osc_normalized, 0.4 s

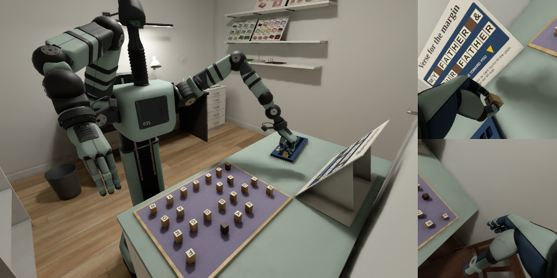R 482 -291 303, 0 0 -100, 100 0 0, 81, tips 13 -10 103, 18 89 104, 3 90 105, -11 90 102. L 539 445 90, 0 0 -100, -99 -15 0, 7, tips 13 -26 104, 13 -53 105, 5 -37 53, -8 -35 48. Base. Camera 885 -354 561, -67 59 -45, 67 74 -1

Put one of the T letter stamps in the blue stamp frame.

[0.000, 0.002, 0.000, 0.000, 0.000, 0.000, -1.00, 0.000, 0.000, 0.000, 0.000, 0.000, 0.000, 0.000, 0.000, 0.000, 0.000, 0.000, 0.000, -0.120, 0.596, -0.003, -0.007, 0.004, 0.032, 1.00, 0.000, 0.000, 0.000, 0.000, 0.000, 0.000, 0.000, 0.000, 0.000, 0.000, 0.000, 0.000, 0.000, 0.000, 0.000]
